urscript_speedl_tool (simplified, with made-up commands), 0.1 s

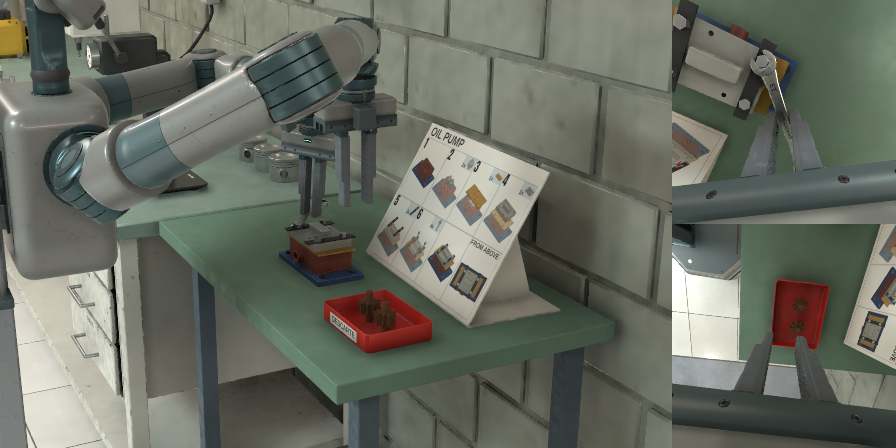R 31 511 1698, 1 100 0, 91 -1 41, 30. L -54 665 2117, -5 100 0, -86 -4 50, 17. Camera 756, 0 31 95, 100 0 0

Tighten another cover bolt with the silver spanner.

right: speedl(in_tool([0.001, 0.000, 0.000, 0.00, 0.00, 0.00]), a=5)
right: rq_move(196)
left: speedl(in_tool([0.006, 0.015, 0.002, 0.01, 0.01, -0.30]), a=5)
left: rq_move(255)
